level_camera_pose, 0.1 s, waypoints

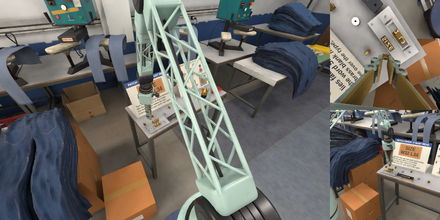R -125 761 755, 0 100 1, -14 1 -99, 15. Camera 1660, 0 68 73, 100 0 0
R469690439500600501486501401015

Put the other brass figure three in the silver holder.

R471690439500600500463500407000
